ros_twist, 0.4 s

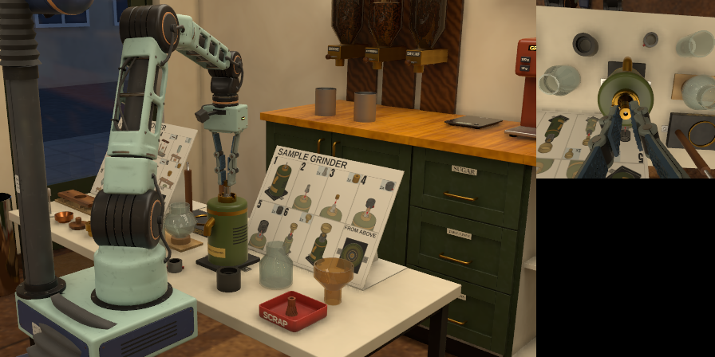R 473 220 233, 0 0 -100, -32 95 0, 15. Base. Camera -605 -959 656, 70 67 -26, 69 -72 0

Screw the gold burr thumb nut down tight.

twist: {linear: {x: -0.002, y: 0.000, z: -0.001}, angular: {x: 0.01, y: 0.00, z: -2.07}}
gripper: {position: 0.008}
cmd_vel: {linear: {x: 0.000, y: 0.000}, angular: {z: 0.000}}
